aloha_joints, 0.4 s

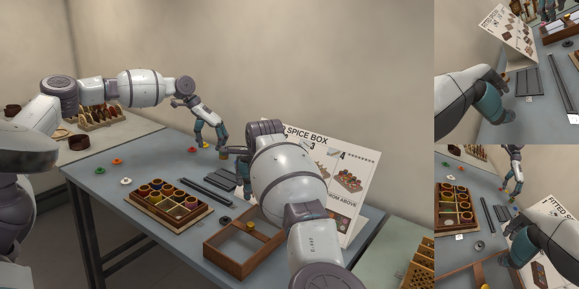R joints 128 26 -79 95 88 -65 6, 773 110 944, 0 0 -100, 45 89 1, 52, tips 21 22 154, 34 94 155, 9 94 155. L joints -27 121 58 70 133 -58 -49, 865 491 910, -1 0 -100, -69 73 0, 51, tips 21 -22 153, 30 -94 155, 6 -94 155. Torso joints 254. Base. Camera 238 -608 1511, 47 77 -43, 86 -51 1
[-0.477, 2.115, 1.006, 1.214, 2.322, -1.021, -0.857, 0.43, 0.021, -0.022, 0.153, 0.030, -0.094, 0.155, 0.006, -0.094, 0.155, 2.238, 0.461, -1.370, 1.656, 1.536, -1.128, 0.103, 0.44, 0.021, 0.022, 0.154, 0.034, 0.094, 0.155, 0.009, 0.094, 0.155, 0.254, 0.000, 0.000, 0.000]

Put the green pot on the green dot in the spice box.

[-0.545, 2.243, 0.973, 0.990, 2.314, -0.916, -0.679, 0.43, 0.021, -0.022, 0.153, 0.030, -0.093, 0.155, 0.006, -0.094, 0.155, 2.237, 0.461, -1.370, 1.654, 1.537, -1.127, 0.102, 0.44, 0.022, 0.022, 0.154, 0.034, 0.094, 0.155, 0.009, 0.094, 0.155, 0.254, 0.000, 0.000, 0.000]
